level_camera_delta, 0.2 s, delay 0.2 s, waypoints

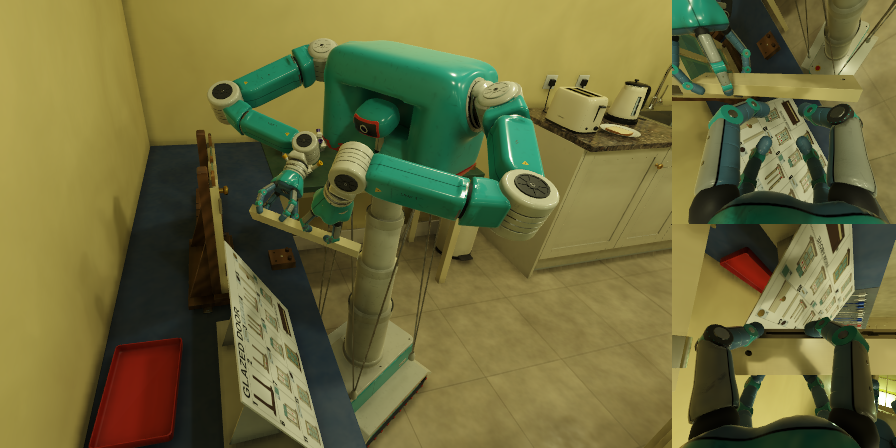R -116 529 820, -32 55 -78, 64 -48 -60, 63, tips 0 -37 122, 37 0 122, 0 39 123, -39 0 123. L 4 476 721, -21 86 46, 89 -2 45, 45, tips 0 29 123, 30 0 123, 0 -29 123, -30 0 123. Base. Camera 1585, 4 55 84, 100 -7 0

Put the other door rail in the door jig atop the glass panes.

R522466468487488523485t500525491i464502485m498461483r538502484 L501499499500500500499t500500500i500500500m500500500r500500500 B500500500
